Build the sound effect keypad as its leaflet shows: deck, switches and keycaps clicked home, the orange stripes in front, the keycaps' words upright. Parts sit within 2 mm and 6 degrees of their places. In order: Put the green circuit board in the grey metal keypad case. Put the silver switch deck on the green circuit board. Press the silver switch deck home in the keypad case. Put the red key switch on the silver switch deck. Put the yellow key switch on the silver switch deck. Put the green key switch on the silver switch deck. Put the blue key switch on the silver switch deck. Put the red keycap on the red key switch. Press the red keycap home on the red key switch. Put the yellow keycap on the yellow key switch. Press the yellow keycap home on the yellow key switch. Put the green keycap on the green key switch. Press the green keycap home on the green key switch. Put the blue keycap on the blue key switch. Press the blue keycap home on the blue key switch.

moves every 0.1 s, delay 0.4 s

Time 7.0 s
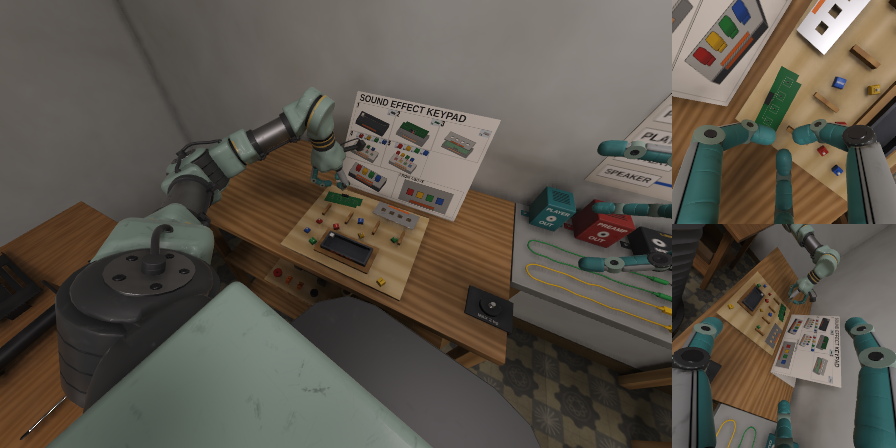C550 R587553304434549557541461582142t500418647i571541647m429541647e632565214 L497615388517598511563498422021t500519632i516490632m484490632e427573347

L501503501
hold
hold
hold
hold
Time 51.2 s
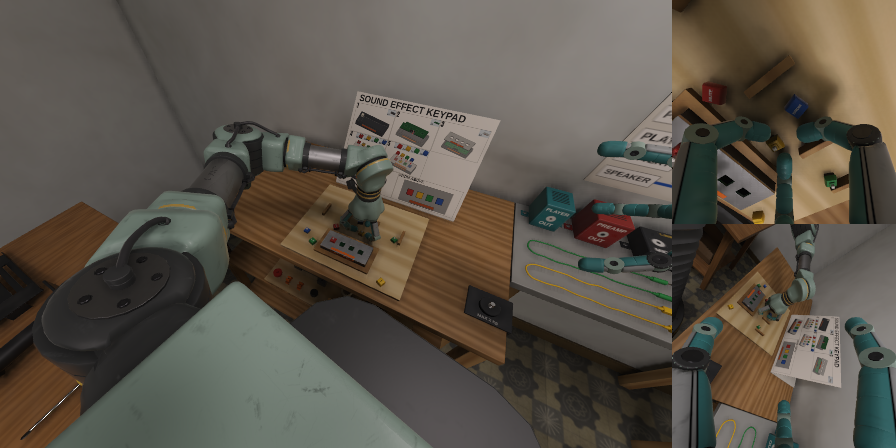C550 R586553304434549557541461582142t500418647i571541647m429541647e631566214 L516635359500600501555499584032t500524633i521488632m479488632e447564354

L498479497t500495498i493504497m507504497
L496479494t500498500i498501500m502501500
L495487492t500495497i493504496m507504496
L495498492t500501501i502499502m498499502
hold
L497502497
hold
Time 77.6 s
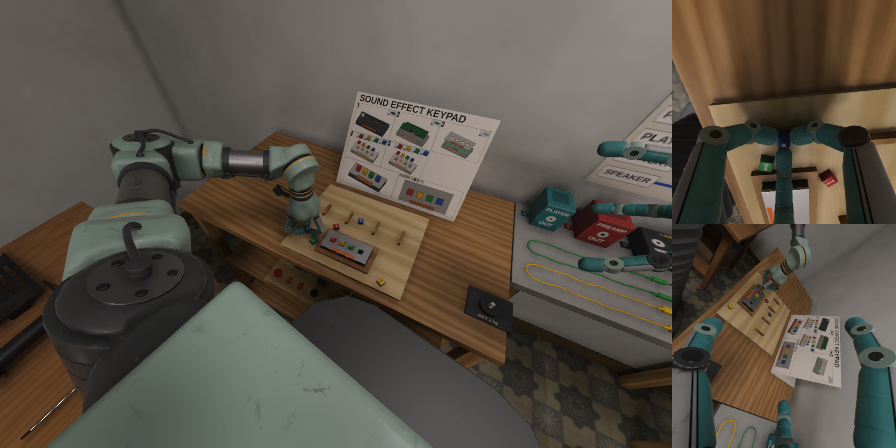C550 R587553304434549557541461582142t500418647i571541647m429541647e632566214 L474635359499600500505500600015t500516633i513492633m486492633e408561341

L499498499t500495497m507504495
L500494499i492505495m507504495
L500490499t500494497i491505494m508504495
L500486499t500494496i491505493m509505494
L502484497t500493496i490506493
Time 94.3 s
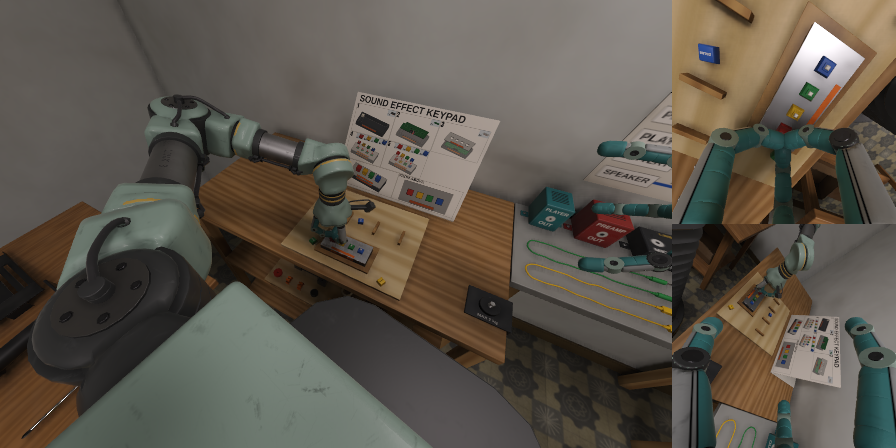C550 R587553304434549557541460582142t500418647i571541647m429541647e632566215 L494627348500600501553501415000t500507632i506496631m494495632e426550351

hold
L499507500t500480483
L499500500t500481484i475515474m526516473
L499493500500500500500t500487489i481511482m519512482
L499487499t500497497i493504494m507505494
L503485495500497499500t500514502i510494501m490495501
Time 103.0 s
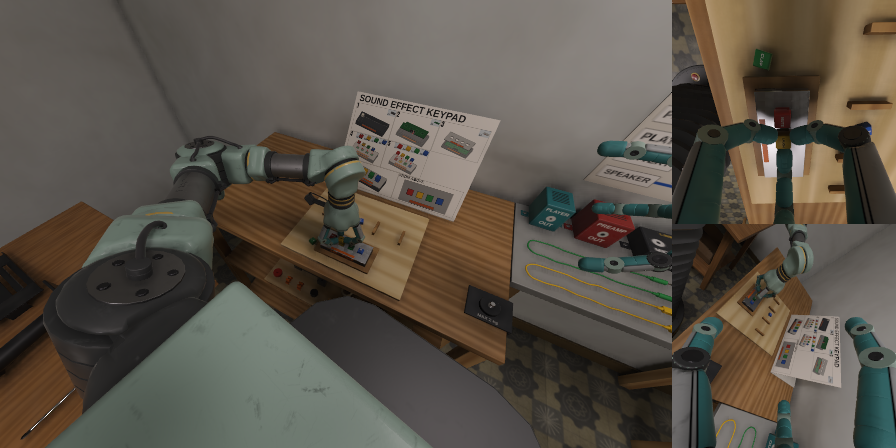C550 R587553304434549557541461582142t500418647i571541647m429541647e632566214 L499627345500600500497500600016t500516633i515492633m486493632e429570349

hold
L500495499m500500499
L500492499t500495499i496502500m505502499
L500491499t500497498i497501498m504502498
L500493498t500496498i495503497m506503497
Lt500501500i499500500m501500500
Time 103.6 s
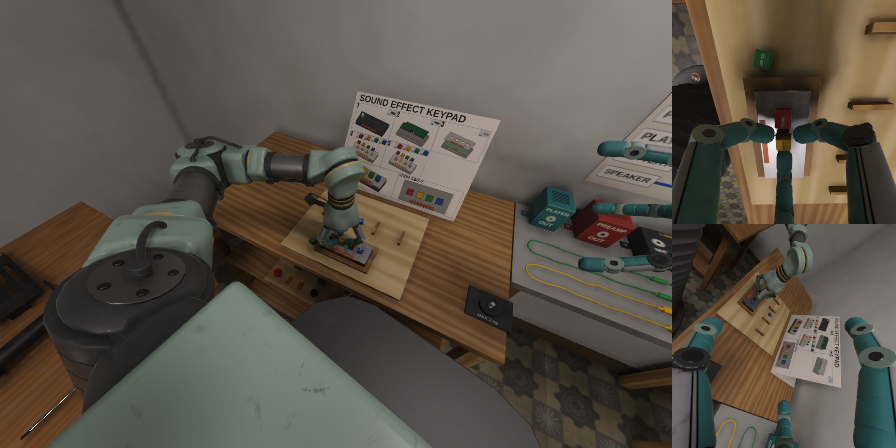C550 R586553304434549557541461582142t500418647i571541647m429541647e632566214 L499627345500600500497500600024t500520633i518490633m482490633e429570349

Lt500499499i498501499m502501499
Lt500499501i499500502m500500502
Lt500499500i499501500m501501500
Lt500499501i500500501m499500501
Lt500505501i505497501m495497501
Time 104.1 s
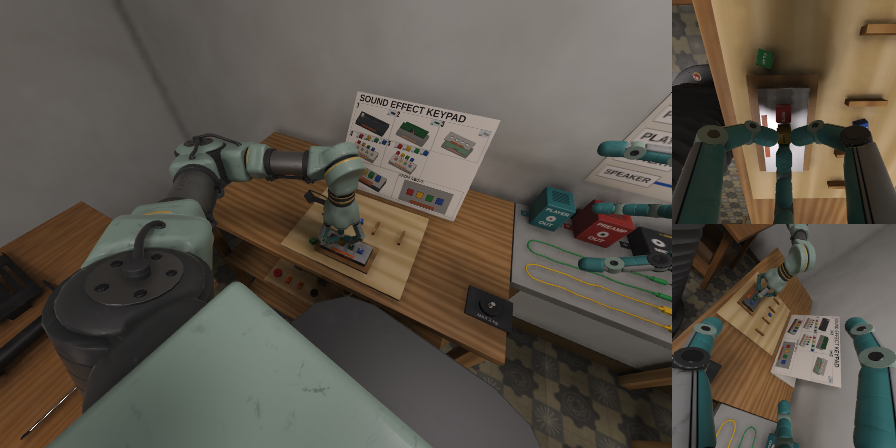C550 R586553304434549557541461582142t500418647i571541647m429541647e632566214 L499625345500600500497500600014t500516631i513492631m488493632e429568349

Lt500508501i507496501m492496501
Lm494496500
hold
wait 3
L499498499500499500500
L499499499500497500500
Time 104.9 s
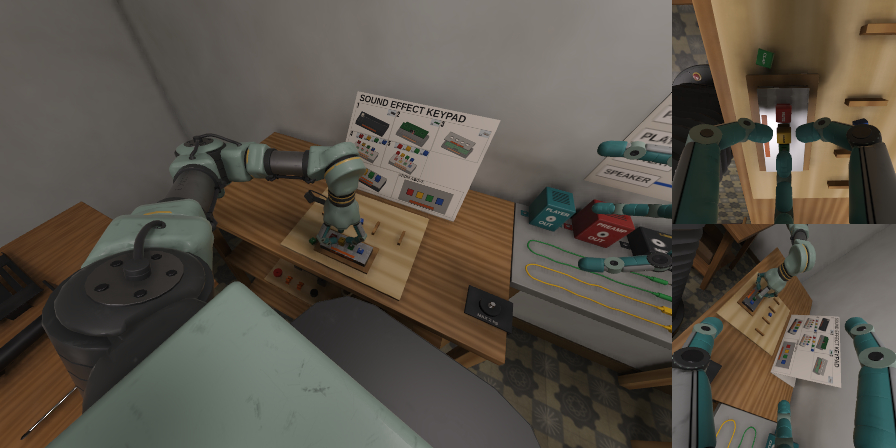C550 R587553304434549557541461582142t500418647i571541647m429541647e632566214 L499625345500600500497500600030t500523633i520489633m481489633e429568349

L499500499
L500503499
L500504499
L500504499
hold
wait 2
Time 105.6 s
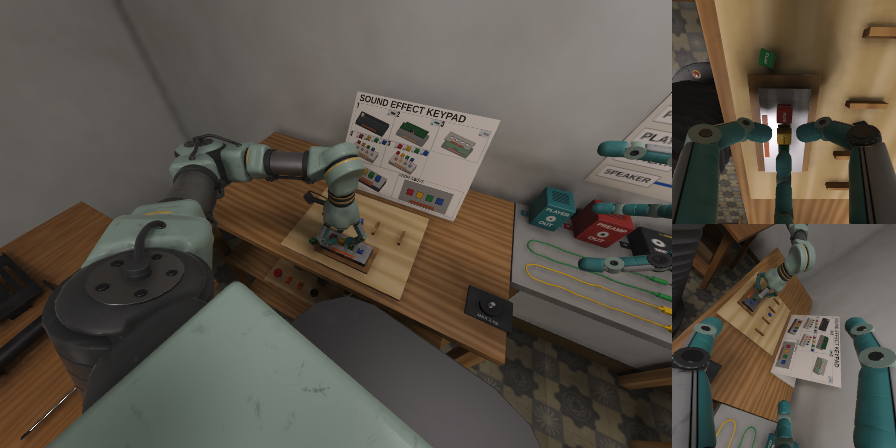C550 R586553304434549557541461582142t500418647i571541647m429541647e632566214 L499625345500600500494500600030t500523633i520489633m480488633e429569349

Lt500494500i495503500m504503500
hold
Lt500495500i495503500m504503500
Lt500496500i495503500m504502500
Lt500496500i495503500m504502500
Lt500496500i495503500m504502500
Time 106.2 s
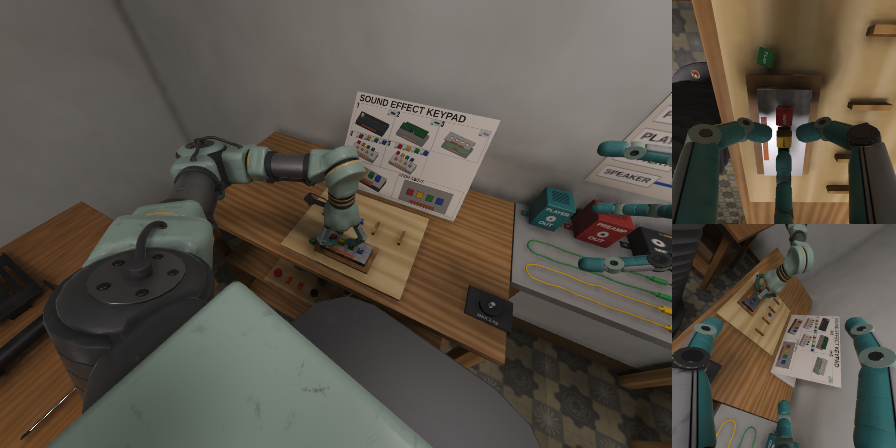C550 R586553304434549557541461582142t500418647i571541647m429541647e632566214 L499627345500600500494500600028t500522633i519489633m481489633e429570349

Lt500500499i498501498m501500499
L499500499t500498497i495503496m504502497
Lt500496496i493504494m506503495
Lm506503496
L500498500
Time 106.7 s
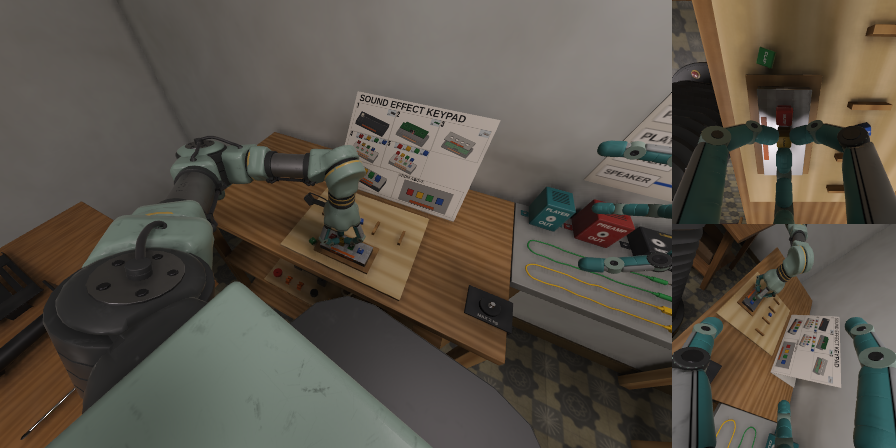C550 R586553304434549557541461582142t500418647i571541647m429541647e632566214 L500626345500600500494500600015t500516634i513493634m486492633e429569349

L500496500t500497498i495503496m505502497
L499494500i495503497
L499492500501501500500
hold
L499496499
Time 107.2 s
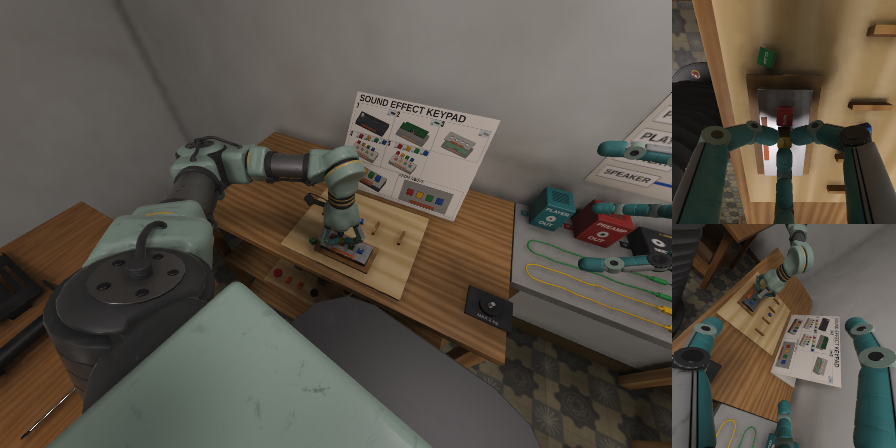C550 R587553304434549557541461582142t500418647i571541647m429541647e632566214 L499627345500600500494500600015t500516633i513493633m486492633e429570349

hold
hold
hold
L499500499
L499501498500499500500
L499503498
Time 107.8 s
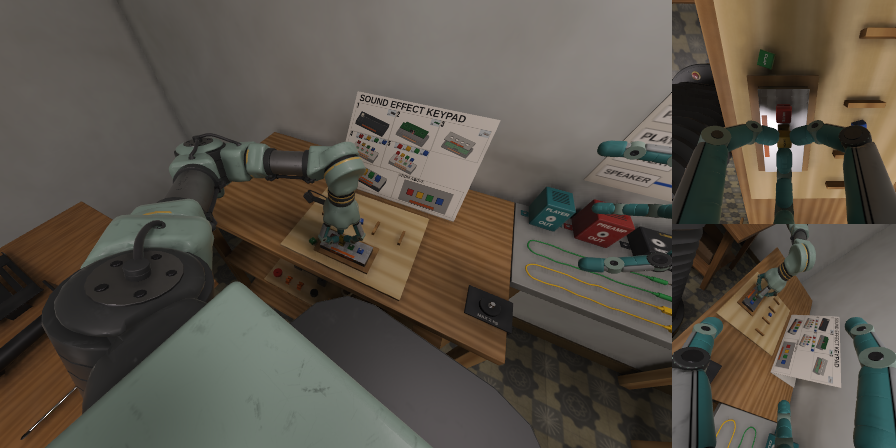C550 R586553304434549557541461582142t500418647i571541647m429541647e632566214 L499625345500600500495500600015t500516633i513493633m486492633e429568349

L500503499
L500503499
L500503499
L499502499
L499502499t500499499i497502498m503502498
Lt500499500i499501500m501501500
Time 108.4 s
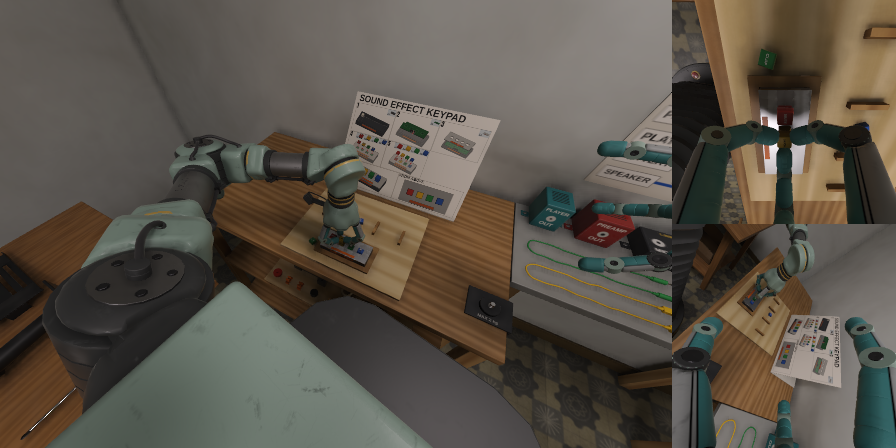C550 R586553304434549557541461582142t500418647i571541647m429541647e632566214 L499626345500600500494500600015t500516633i513493633m486492633e429569349

Lt500501500i501500500m499500500
Lt500502500i502499500m498499500
Lt500503500i503498500m497498500
Lt500503500i503498500m497498500
hold
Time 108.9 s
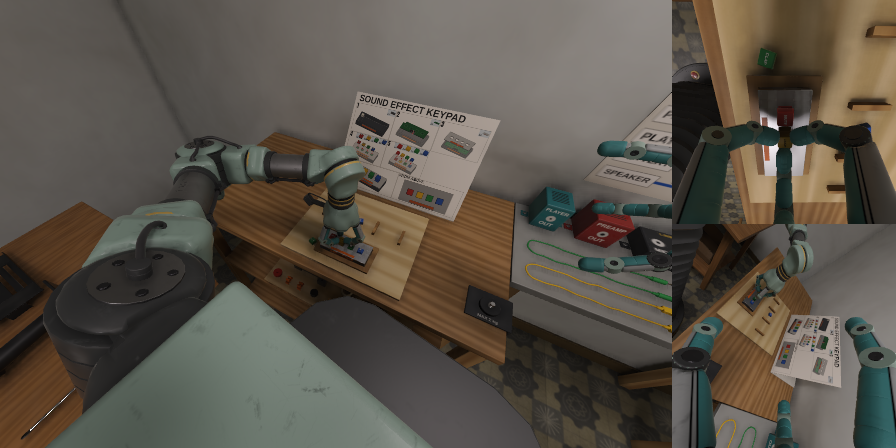C550 R587553304434549557541460582142t500418647i571541647m429541647e632566214 L499627345500600500494500600015t500516632i512493633m486492633e429570349

Li503498500
hold
L500496500
L500493500t500496501i496502500m503502500
L500491500m504502500
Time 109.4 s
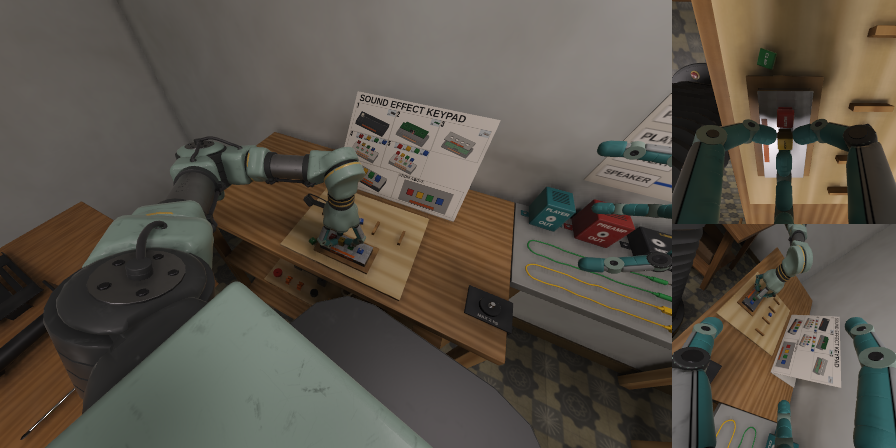C550 R586553304434549557541461582142t500418647i571541647m429541647e632566214 L499627344500600500494500600022t500519632i516491633m482490632e429570349

L500493499m504502500
L500495499t500499499i497502498m503501499
Lt500499500i499501500m502501500
Lt500499499i497502499m502501499
Lt500497498i495503497m504503497
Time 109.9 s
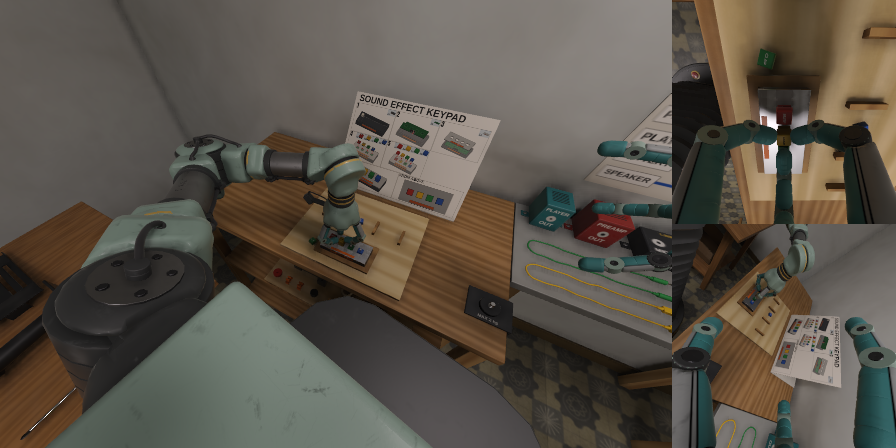C550 R586553304434549557541461582142t500418647i571541647m429541647e632566214 L499625345500600500494500600017t500516633i514492633m485491632e429569349

Lt500500501i501499500m500500501
Lt500505501i506496501m495497501
Lt500509501i510494502m491495502
hold
hold
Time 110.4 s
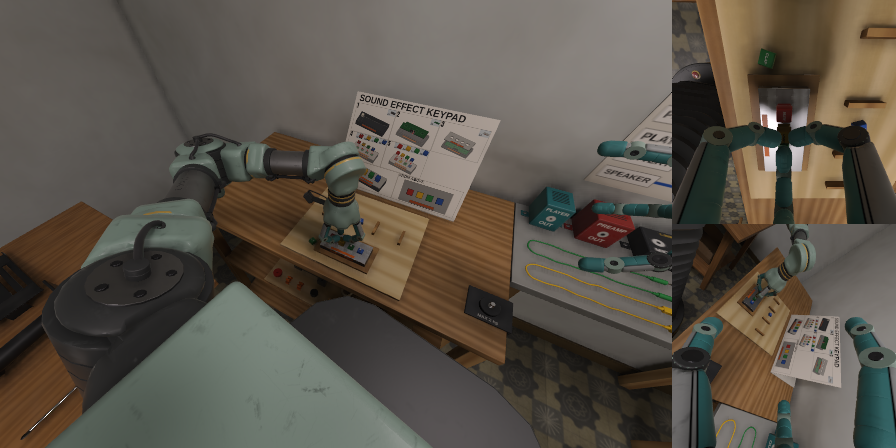C550 R587553304434549557541461582142t500418647i571541647m429541647e632566214 L499625345500600500494500600009t500514631i510494631m489494631e429568349

hold
hold
hold
hold
L500500499
L500501499
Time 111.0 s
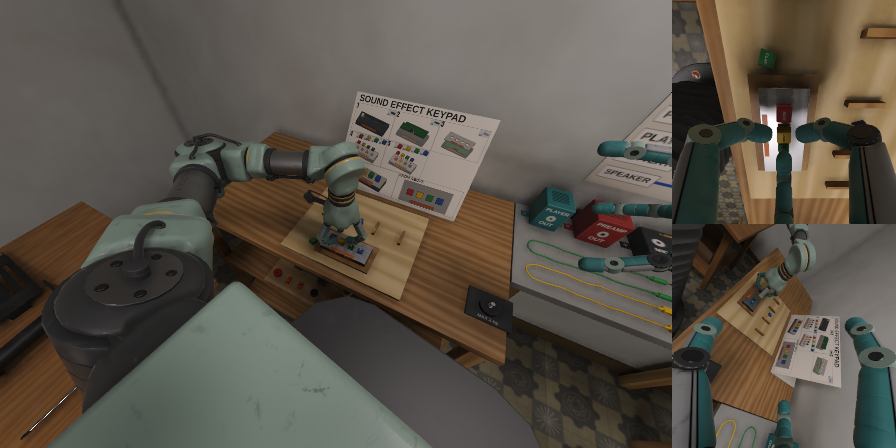C550 R586553304434549557541461582142t500418647i571541647m429541647e632566214 L499625345500600500494500600030t500523632i520488633m480489633e429568349

L500503499
L499504499
L499505499
hold
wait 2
Lt500494500i496503500m505503500
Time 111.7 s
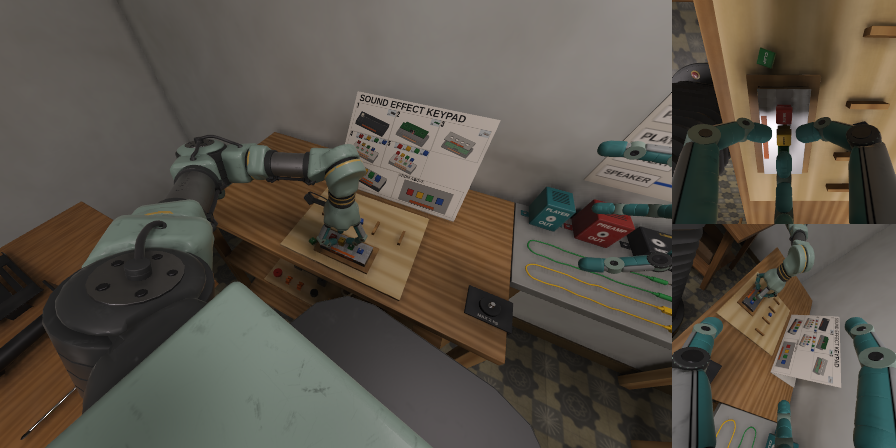C550 R586553304434549557541461582142t500418647i571541647m429541647e632566214 L499626345500600500494500600030t500523633i520488633m480489633e429569349

hold
Li495503500m505503500
Lt500496500i495503500m505503500
Li495502500m505503500
Lt500496500i495503500m500500499
Lt500500499i499501499m502501498
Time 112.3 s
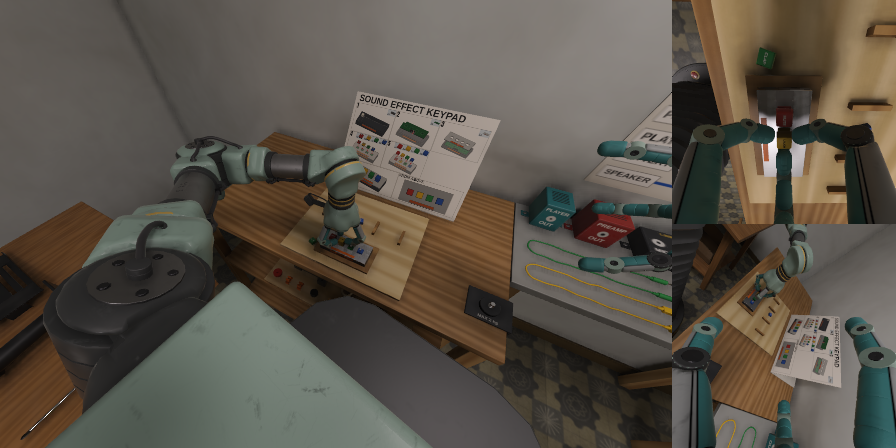C550 R586553304434549557541461582142t500418647i571541647m429541647e632566214 L499627345500600500494500600021t500518633i517491633m484491633e429570349

Lt500498498i496502497m505503497
Li495503496m506503497
hold
L500498499
L500496500
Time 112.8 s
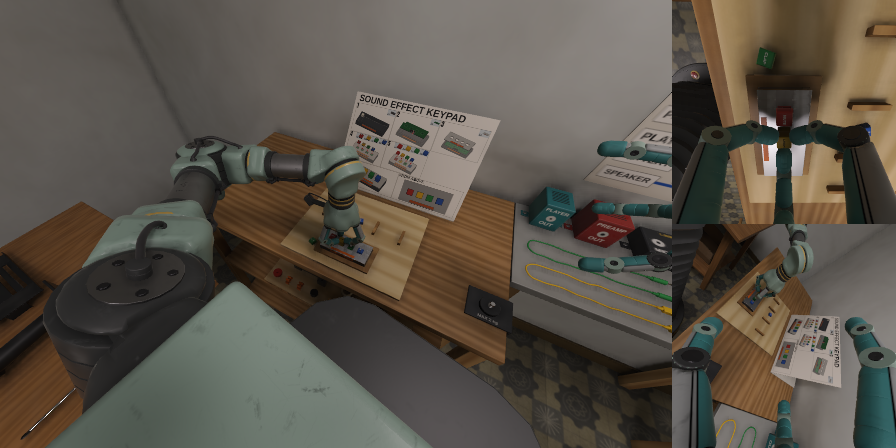C550 R586553304434549557541461582142t500418647i571541647m429541647e632566214 L499627345500600500494500600016t500516633i513493634m486492633e429570349

L500494500m505503497
L499493500500501501500
L498494499
hold
hold
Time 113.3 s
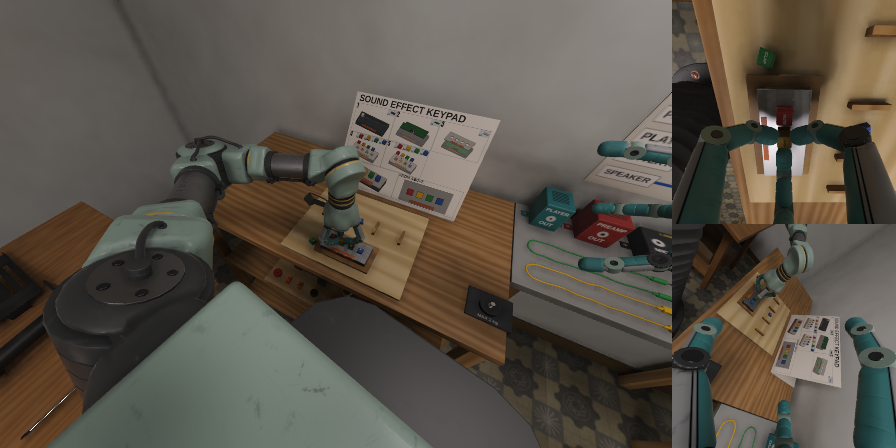C550 R587553304434549557541461582142t500418647i571541647m429541647e632566214 L499626345500600500494500600015t500516633i513493633m486492633e429569349

hold
L500499499500500499500
L500500499
L499502499
L499503499
L499503499
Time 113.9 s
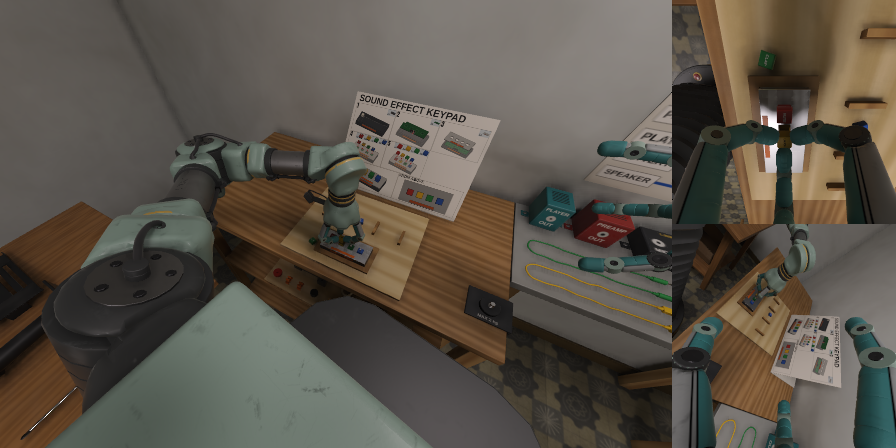C550 R586553304434549557541461582142t500418647i571541647m429541647e632566214 L499625345499600500495500600015t500516633i513493633m486492633e430568349

L500503499
L500502499
L499502499i497501498m504502498
Lt500499500i499500500m501501499
Lt500501501i501499501m499500500
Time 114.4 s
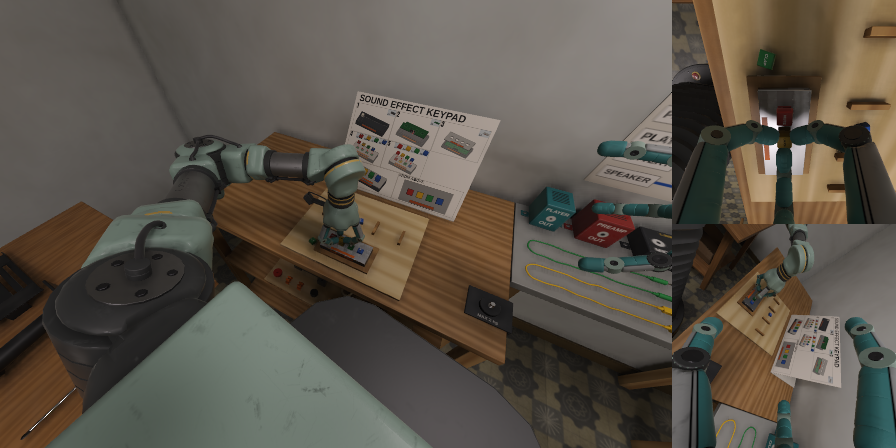C550 R586553304434549557541461582142t500418647i571541647m429541647e632566214 L499626345500600500495500600015t500516633i513493633m486492633e429569349

Lt500503501i503499501m498499500
Lt500504500i504498500m497498500
Lt500504500i504498500m497498500
Lt500502500
Li502499500
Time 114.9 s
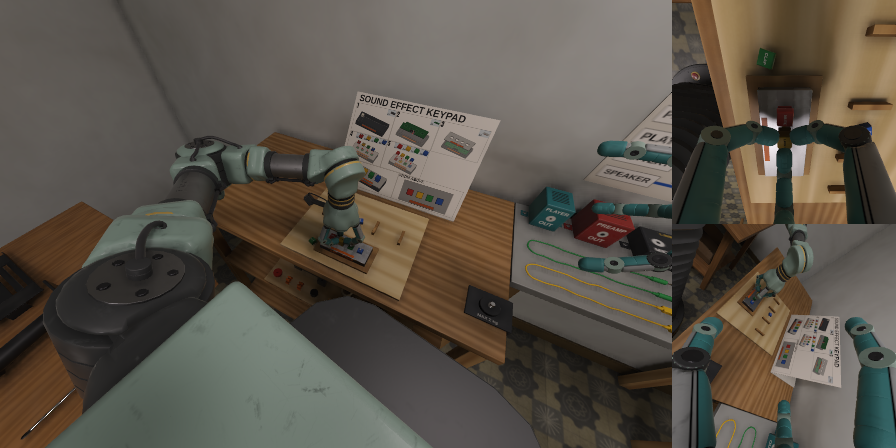C550 R587553304434549557541461582142t500418647i571541647m429541647e632566214 L499627345500600500495500600016t500516633i513493633m485492633e429569349

L500498500
L500495500
L500492499t500495499i496502499m505502499
L500492499t500497498i497501498m503501498
L501493499t500496498i494503497m506503497
Lt500501500i499500500m501500500
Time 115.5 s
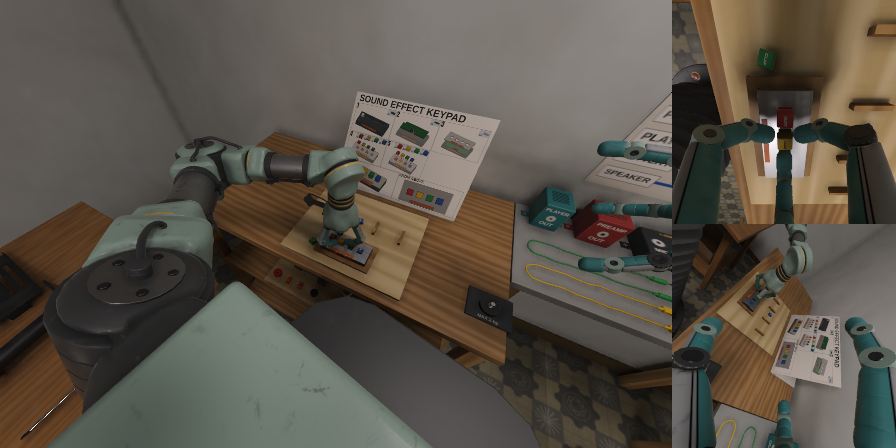C550 R586553304434549557541461582142t500418647i571541647m429541647e632566214 L499627345500600500495500600025t500520633i517490633m482490633e429570349

Lt500499500i498501499m502502499
Lt500499501i500500501m500500501
Lt500499500i499501500m501501500
Lt500499500i500500501m500500501
hold
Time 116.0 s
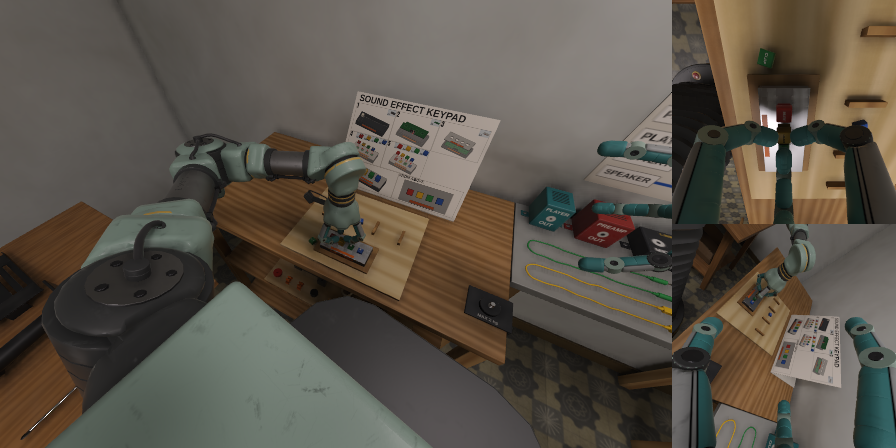C550 R586553304434549557541461582142t500418647i571541647m429541647e632566214 L499625345500600500495500600015t500516631i513492631m487492631e430568349

Lt500502500i502499500m498499500
Lt500505500i505497500m495497500
Lt500507501i506496501m494496501
Li505497501m495497501
hold
Lt500501500
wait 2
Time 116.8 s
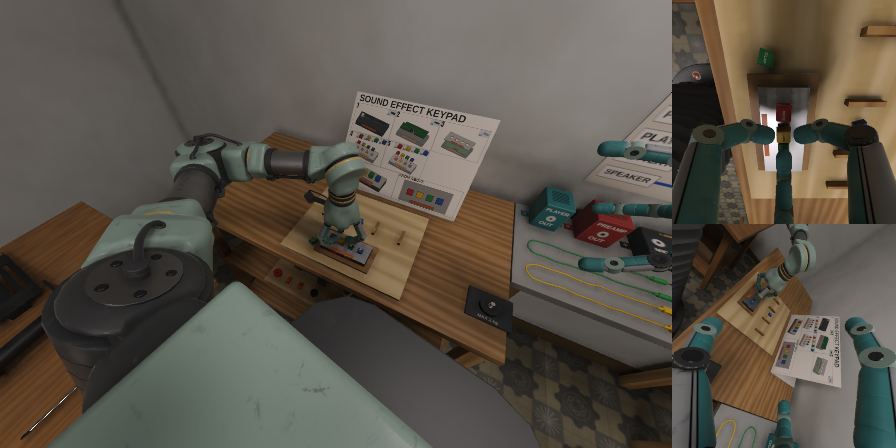C550 R586553304434549557541461582142t500418647i571541647m429541647e632566214 L499625345500600500495500600026t500521632i518490632m482490632e430568349

L499499500
L499499500500499500500
L499501499
L499503499
L499504499
L499504499
hold
L500501499
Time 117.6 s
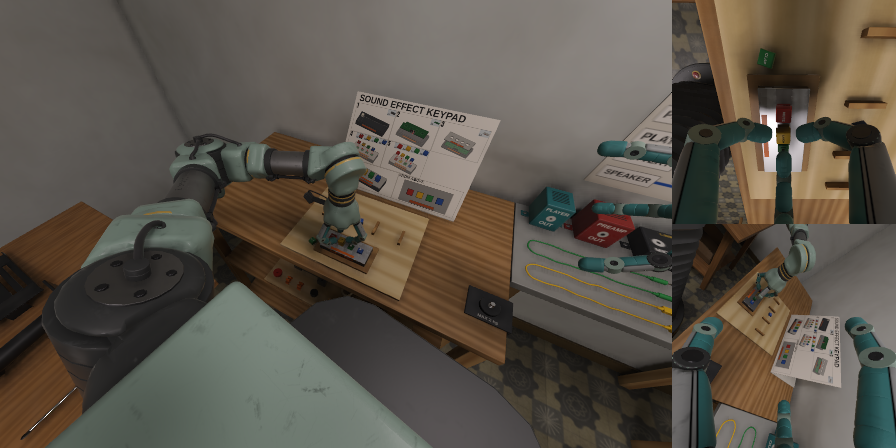C550 R586553304434549557541461582142t500418647i571541647m429541647e632566214 L499625345500600500494500600029t500523633i519489633m481489633e429569349

hold
Lt500494500i496503500m505503500
hold
Lt500495500i495503500m505503500
Lt500496500i495503500m505503500
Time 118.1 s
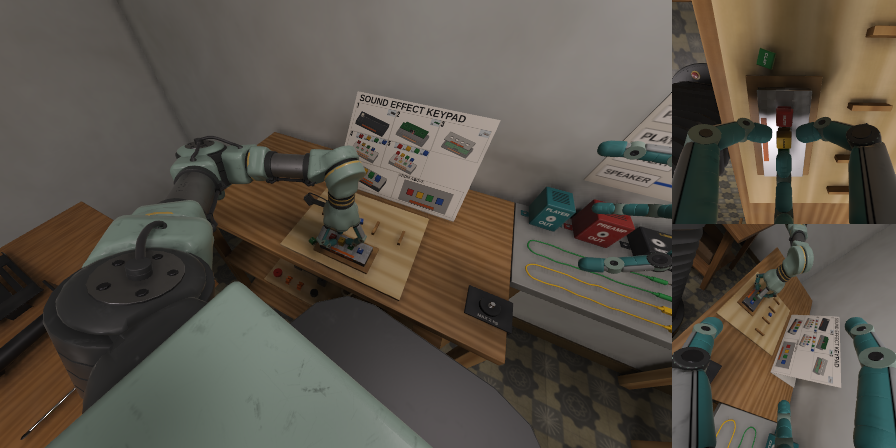C550 R586553304434549557541461582142t500418647i571541647m429541647e632566214 L499627345500600500494500600029t500523633i519489633m481489633e429569349

Lt500497500i495502500m505503500
Lt500496500i495503500m500500499
Lt500500499i498501498m503502498
Lt500498498i495503496m506503496
Lt500497497i495503495m507504496
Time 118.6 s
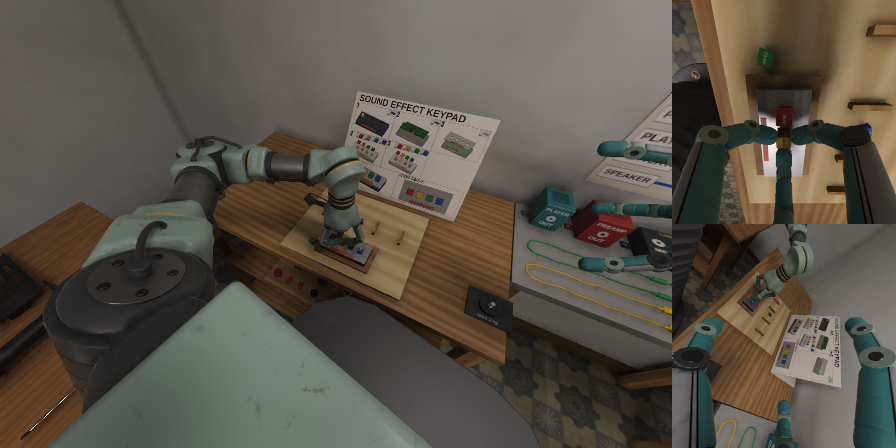C550 R586553304434549557541461582142t500418647i571541647m429541647e632566214 L499627345500600500494500600016t500516633i514492633m486492634e429570349

Lt500498498i495502497m505503497
L499497499
L499495500
L499493500
L499493500500501500500
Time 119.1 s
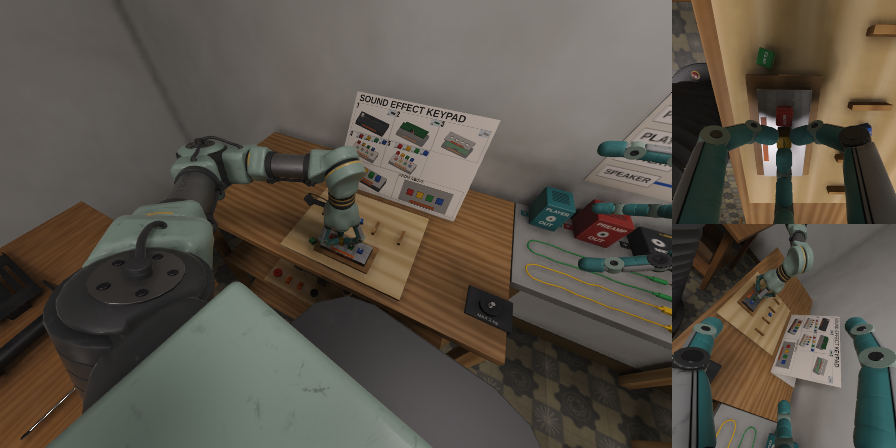C550 R587553304434549557541461582142t500418647i571541647m429541647e632566214 L499627345500600500494500600015t500516633i514493633m486492633e429570349

L499494499
hold
hold
hold
L500500499
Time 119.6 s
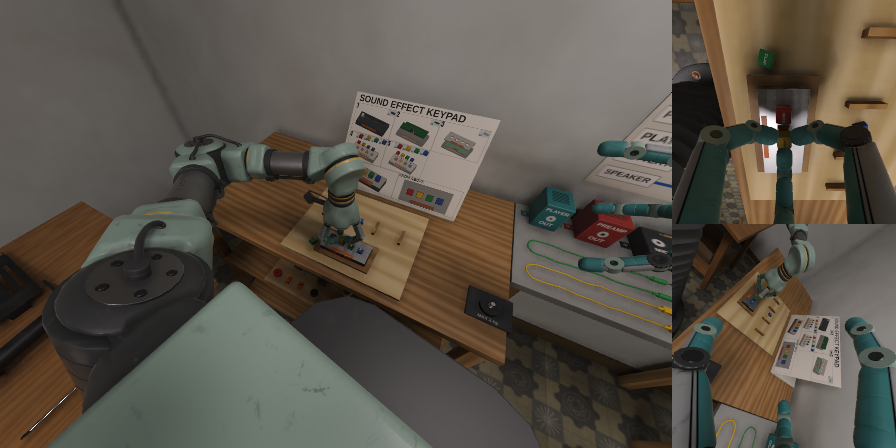C550 R586553304434549557541461582142t500418647i571541647m429541647e632566214 L499625345500600500495500600016t500516633i513493633m486493633e429569349

L500502498
L500503498
L500503498
L500503499
L500503499
L500502499
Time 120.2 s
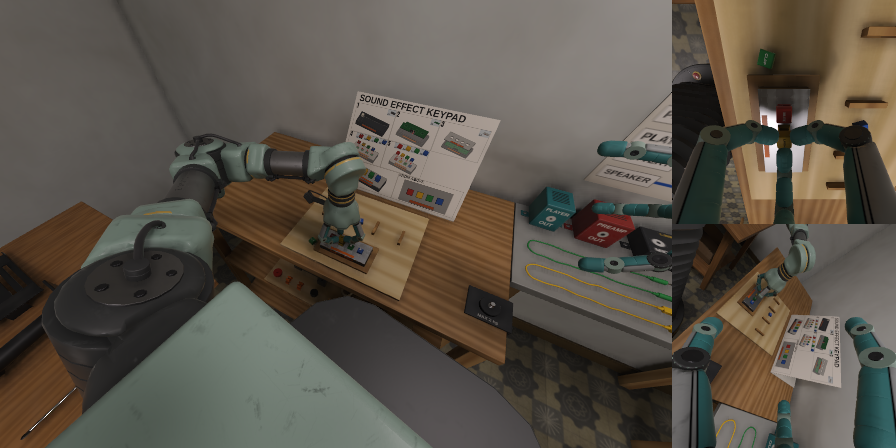C550 R586553304434549557541461582142t500418647i571541647m429541647e632566214 L499625345500600500495500600016t500516633i513493633m486493633e429569349

L500501499t500498499i496502498m504502498
Lt500499499i499501499m501501499
Lt500501500i501500500m499500500
Lt500502500i502499500m498499500
L499500499t500504500i503498500m497498500
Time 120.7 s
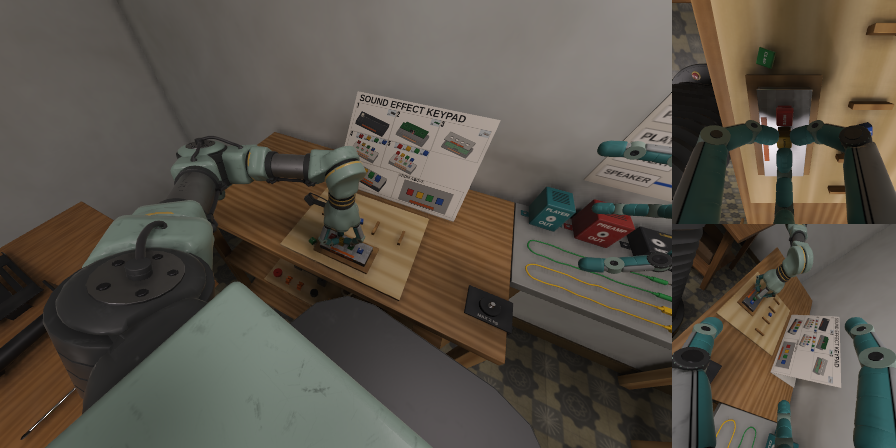C550 R586553304434549557541461582142t500418647i571541647m429541647e632566214 L499627344500600500495500600016t500516633i513493633m486493633e430570349

Li503498500m497498500
Li503498500
hold
Li501499500
L500495500
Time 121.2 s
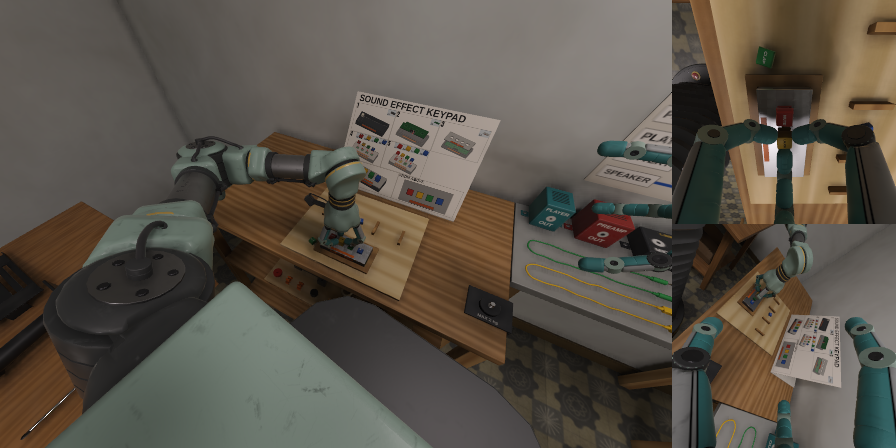C550 R587553304434549557541461582142t500418647i571541647m429541647e632566214 L499627344500600500495500600021t500519632i516492633m484491633e430570349

L500492500t500495500i495502499m505502499
L500491499t500498499i497501498m503501498
L501493499t500496498i495503497m506503497
Lt500501500i499500500m501500500
Lt500499500i498501499m502501499
Lt500499502i500500502m500500502
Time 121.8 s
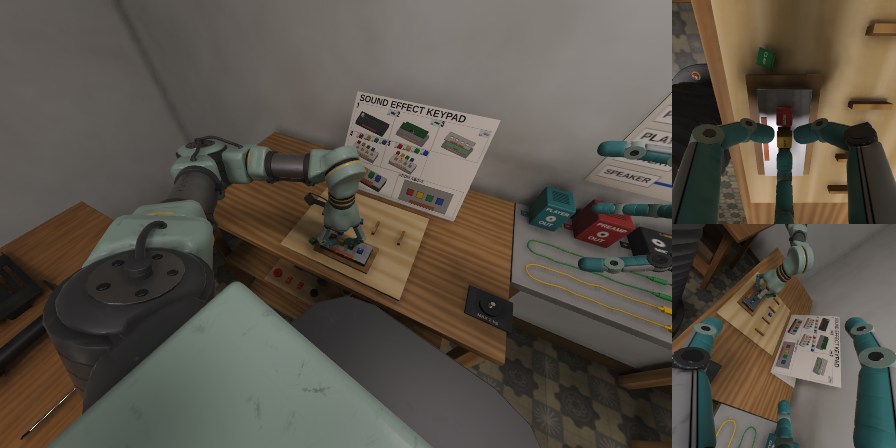C550 R586553304434549557541461582142t500418647i571541647m429541647e632566214 L499626345500600500495500600023t500519632i517491633m483491633e430569349

Lt500499500i499501500m501501500
Lt500497498i496502498m504502498
Lt500498499i498501499m503502499
Lt500498501i499501501m502501501
Lt500497502i498501502m502501502
Lt500496501m503502501
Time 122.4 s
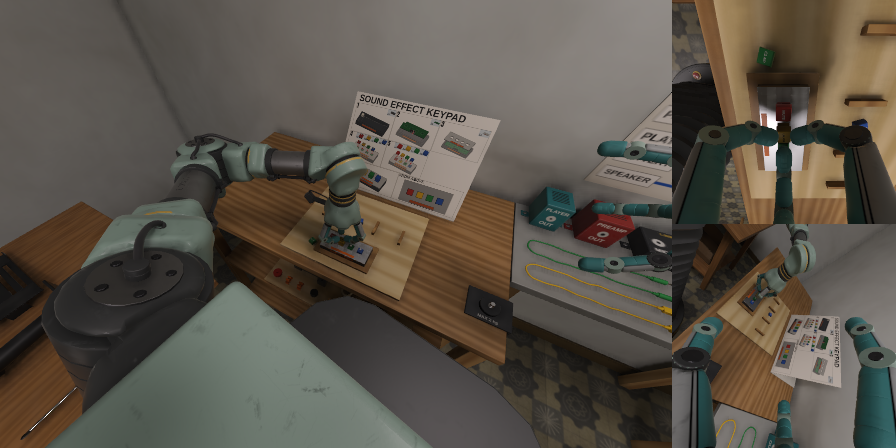C550 R586553304434549557541461582142t500418647i571541647m429541647e632566214 L500625345500600500495500600015t500516632i513492632m487493632e430569349

Lt500495500i496502500m504502500
Lt500495500i496503500m504502500
Lt500495500i496503500m504502500
Lt500495500i496503500
Lt500497498i496502497m504503497
